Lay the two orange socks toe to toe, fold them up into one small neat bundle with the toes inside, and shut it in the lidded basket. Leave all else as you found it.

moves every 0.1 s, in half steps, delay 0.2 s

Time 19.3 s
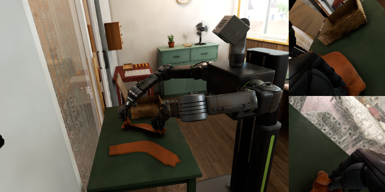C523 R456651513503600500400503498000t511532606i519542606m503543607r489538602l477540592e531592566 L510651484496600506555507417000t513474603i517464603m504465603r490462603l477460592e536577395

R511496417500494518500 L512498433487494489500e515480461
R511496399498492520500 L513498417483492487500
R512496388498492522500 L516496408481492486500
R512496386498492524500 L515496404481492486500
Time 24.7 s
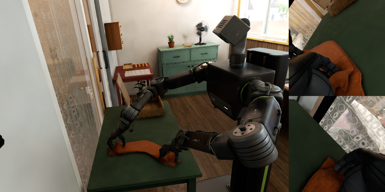C523 R451657458503600501401504485048t513509605i518569605m504570605r489570602l477572592e516600523 L519662432495600506565507424051t513493605i517429605m503429605r489429602l477427592e565586352

R500488500 Lt500499500
L500510500
Lt501500500
hold
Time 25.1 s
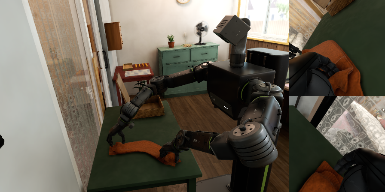C523 R451654458503600501401504485048t513509605i518569605m504570605r489570602l477572592e515599524 L519662432496600505565507424051t512492604i517429605m503429605r489429602l477427592e565585353

R502500502
Lt501499501
hold
R503492506 Lt500494500i500505500m500505500r500505500l500504500
R507478515 L500510502t500495500
R516460539e500474546 L496510504i500505500m500505500r500505500l500504500
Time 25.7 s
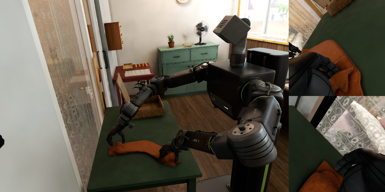C523 R451653458503600501401504485048t513509605i518569605m504570605r489570602l477572592e515599524 L519662432496600505565506424050t512492604i517430605m503430605r489430602l477428592e565585353

R528446568500500502500 L495510509t500494500i500505500m500505500r500505500l500504500
R539444603500500504500 L493510511t500499500i500505500m500505500r500506500l500504500
R552450632499500506500 L493510511502500504500i500505500m500505500r500506500l500504500
R562460653499500506500 L493510509i500505500m500505500r500506500l500504500
